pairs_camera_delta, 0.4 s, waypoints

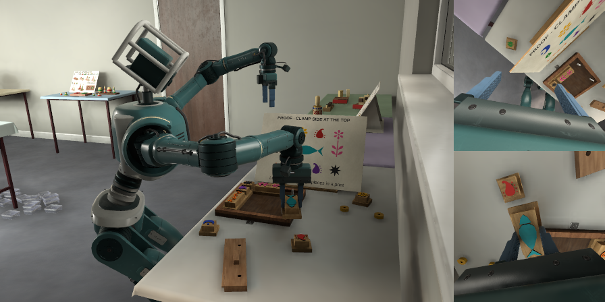R 196 158 1133, 5 96 28, -99 1 13, 39. L 174 -205 1556, 4 96 29, 13 28 -95, 110. Base. Camera 580, -4 -96 -29

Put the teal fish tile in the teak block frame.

R: position x=-72 y=-37 z=+140 rotation rx=+0.6 ry=+12.6 rz=+3.9 grip=-10 | L: position x=+0 y=+0 z=+0 | base forward=+0 left=+0 turn_left=+0.0
